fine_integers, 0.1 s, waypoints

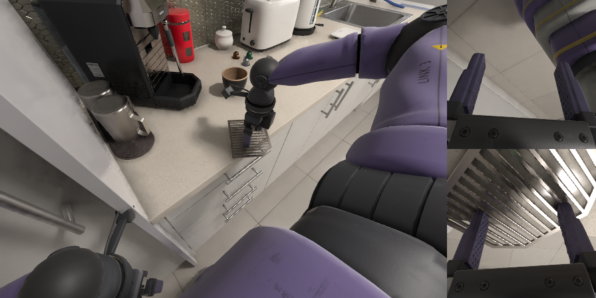R 302 -333 15, 1 0 -100, 30 -95 0, 68. L 199 69 -17, 0 0 -100, -67 -74 0, 68. Camera 98 -49 380, 47 -40 -79, -65 -76 0
30187,-33278,1480,31051,4746,98,6792,19899,6930,-1732,29315,-11237,-41,6800

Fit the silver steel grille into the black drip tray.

28873,-33362,982,31034,4722,68,6800,19845,6859,-1724,29366,-11106,-27,6800
